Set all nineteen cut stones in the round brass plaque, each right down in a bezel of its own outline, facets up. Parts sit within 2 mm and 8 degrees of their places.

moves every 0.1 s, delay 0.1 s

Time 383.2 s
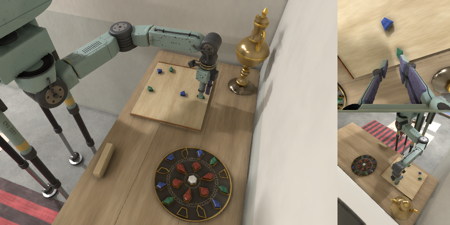C550 R543682435500600500560500580029e456629460

R499509508500500500500
R500506502
R500504501
R500502500
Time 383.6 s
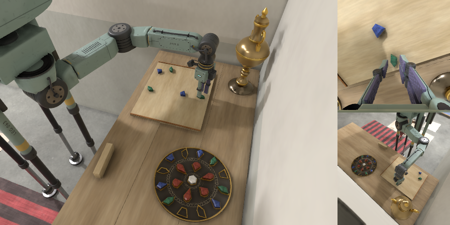C550 R542686439500600500561500580029e454632462

hold
hold
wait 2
R501503499
R501506499
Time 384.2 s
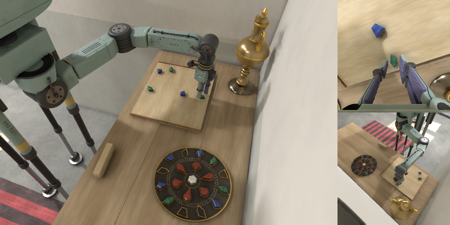C550 R542687439500600500561500580029e454632462

R501508499
R500507500
R500505500e500499500
R500503500
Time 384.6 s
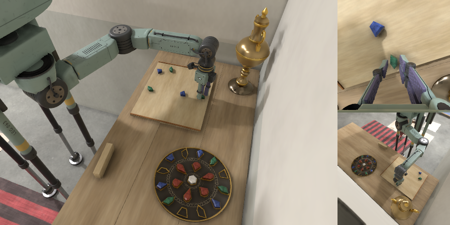C550 R542690439500600500561500580029e455634462

R500501500
hold
R500500500500500500471
hold
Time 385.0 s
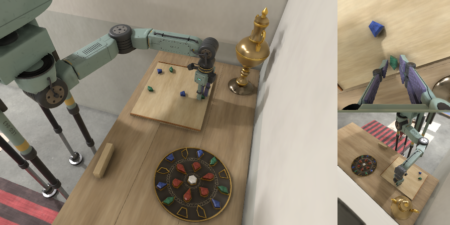C550 R542690439500600500561500580029e455633462

hold
hold
hold
hold
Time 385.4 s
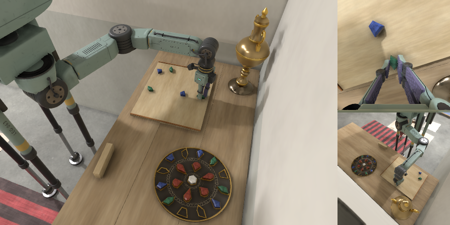C550 R542690439500600500561500580018e455633462

hold
hold
hold
hold
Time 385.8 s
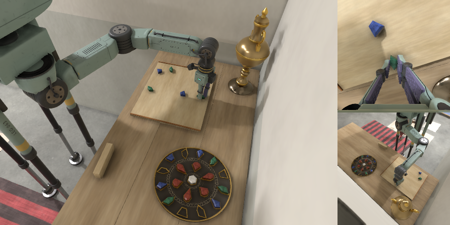C550 R542690439500600500561500580018e455633462

R500496500
R500492500
R500487500
R499484499
R497484495500499500500
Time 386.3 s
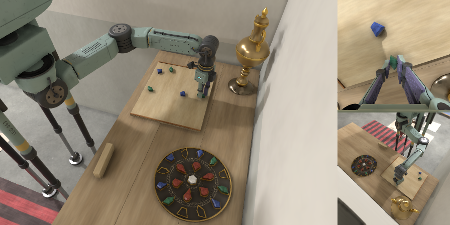C550 R542687439500600500561500580018e455632462

R495486488
R490489477500497501500e498492500
R485491467500496501500e499493500
R480494458500495500500e498494501
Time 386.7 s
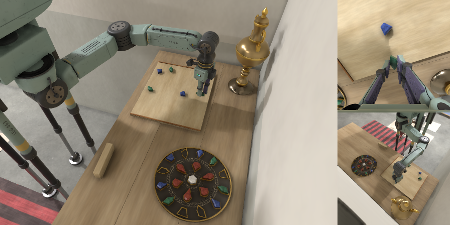C550 R540681434500600500559500581018e454629462

R478496452499494500500e499495500
R476498448499494501500e504496496
R475500444499494501500e509497492
R475500444500494501500e511498490
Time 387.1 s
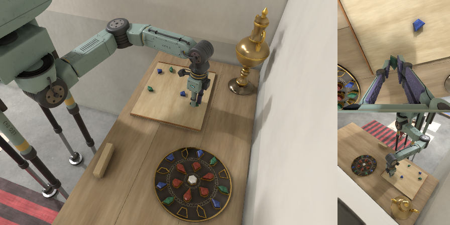C550 R531679414501600500552500586018e454626461

R474500443500493501500e512496488
R474500444499493500500e514497486
R476500446499494500500e516496483
R475500444499494500500e519494478
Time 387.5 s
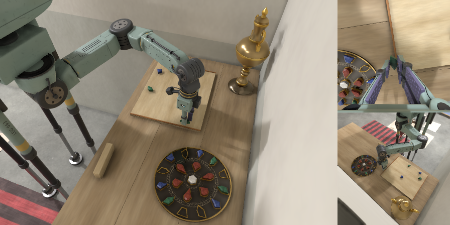C550 R520679390500600501543499590018e459625457

R474501443500493501500e521496475
R475501444500493501500e521496473
R476502447499494500500e521497470
R478505452499495500500e518498473
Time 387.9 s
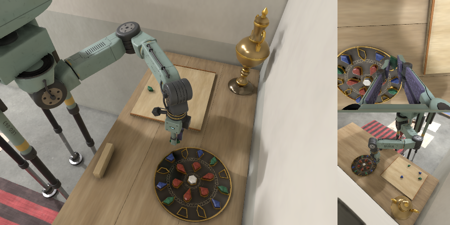C550 R509680366500600501534499594018e468622446

R481508458499495500500e516499474
R486510469500496500500
R490511477500497500500
R494510487
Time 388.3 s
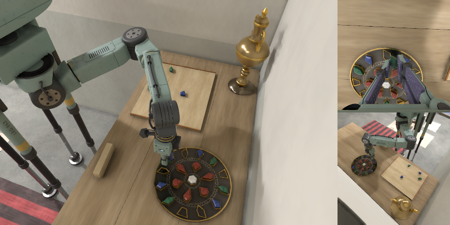C550 R501683349500600501527499596018e475622435

R497509494
R499506498499500500500
R500504500
hold
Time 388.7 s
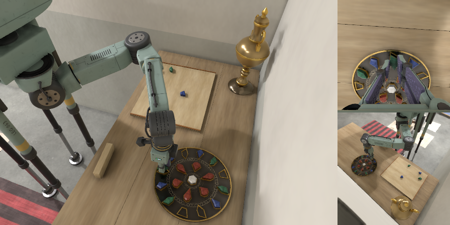C550 R499686345500600500526500597018e477624432

hold
hold
R500501500
R501503500
R501505500
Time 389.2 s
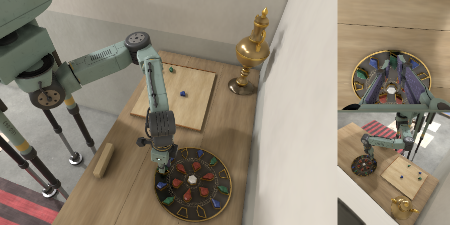C550 R499687345500600500526500597018e476624432

R500505500
R500505500
R500505500
R500505500
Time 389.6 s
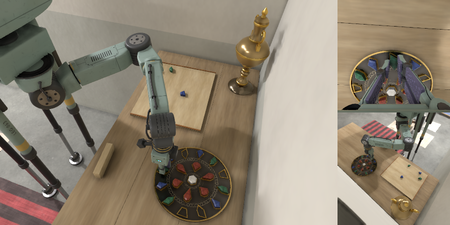C550 R500689345500600500526500597018e477625432

R500505500
R500505500
R500504500
hold
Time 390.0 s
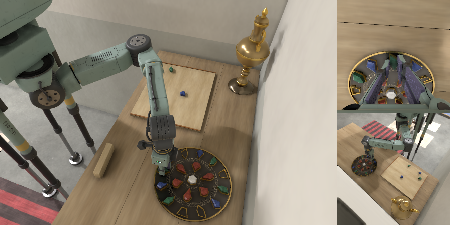C550 R500692345500600500526500597018e477627432

hold
R500501500500500500510
R500501500500500500507
hold
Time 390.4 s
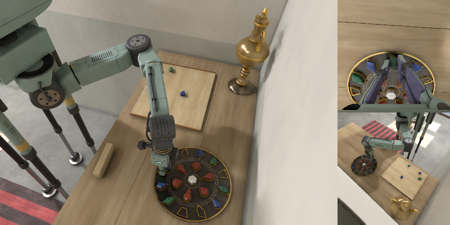C550 R500692345500600500526500597021e477627432

hold
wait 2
R500496500
R500491500
R500487500e499490498
